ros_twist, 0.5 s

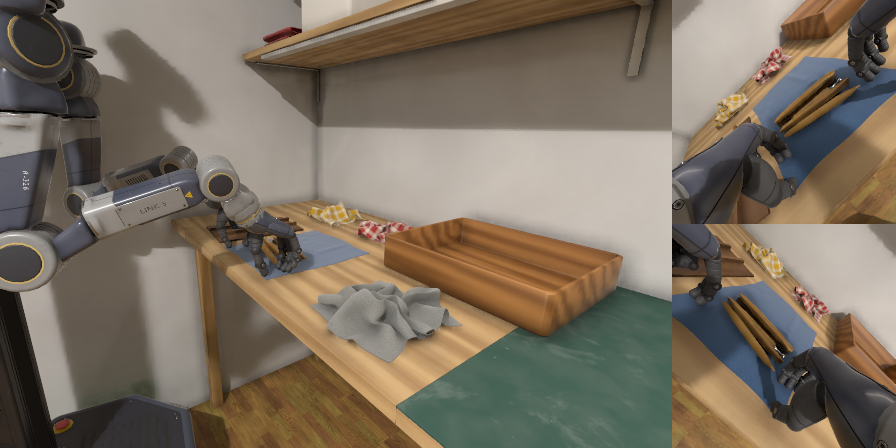R 435 -193 775, 2 0 -100, 95 32 2, 26, tips 15 27 124, 21 67 125, 4 67 125, -12 68 122, -28 70 109. L 405 12 775, 2 -1 -100, -100 3 -2, 27, tips 15 -26 124, 24 -68 125, 7 -68 125, -10 -41 66, -21 -39 60. Base. Camera 226 -893 1070, 44 86 -27, 89 -46 1

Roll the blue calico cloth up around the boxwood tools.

right_twist: {linear: {x: 0.000, y: 0.000, z: 0.000}, angular: {x: 0.00, y: 0.00, z: 0.00}}
right_gripper: {position: 0.008}
right_thumb: {thumb_x: 0.000, thumb_y: 0.012, thumb_z: 0.001}
right_index: {index_x: 0.000, index_y: -0.016, index_z: 0.000}
right_middle: {middle_x: 0.000, middle_y: -0.016, middle_z: 0.000}
right_ring: {ring_x: 0.000, ring_y: -0.016, ring_z: 0.000}
right_little: {little_x: 0.000, little_y: -0.017, little_z: 0.000}
left_twist: {linear: {x: 0.000, y: 0.000, z: 0.000}, angular: {x: 0.00, y: 0.00, z: 0.00}}
left_gripper: {position: 0.012}
left_thumb: {thumb_x: 0.000, thumb_y: -0.008, thumb_z: 0.000}
left_index: {index_x: 0.000, index_y: 0.010, index_z: 0.000}
left_middle: {middle_x: 0.000, middle_y: 0.015, middle_z: 0.000}
left_ring: {ring_x: 0.000, ring_y: 0.000, ring_z: 0.000}
left_little: {little_x: 0.000, little_y: 0.000, little_z: 0.000}
cmd_vel: {linear: {x: 0.000, y: 0.000}, angular: {z: 0.000}}
